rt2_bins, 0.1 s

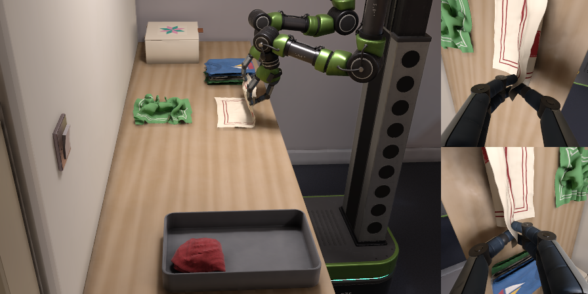R 401 -176 103, 46 0 -89, 89 -1 46, 0, tips 0 -5 146, 12 3 147, -12 2 148. L 404 42 103, 44 -1 -90, -90 0 -44, 0, tips 0 5 146, 12 -4 146, -12 -5 148. Base. Camera 669 1728 914, -7 -86 -51, -100 8 1

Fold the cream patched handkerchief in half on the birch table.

0 132 128 126 131 129 126 255 128 128 128 128 128 128 128 128 128 132 127 126 122 132 131 255 128 128 128 128 128 128 128 128 128 128 128 128
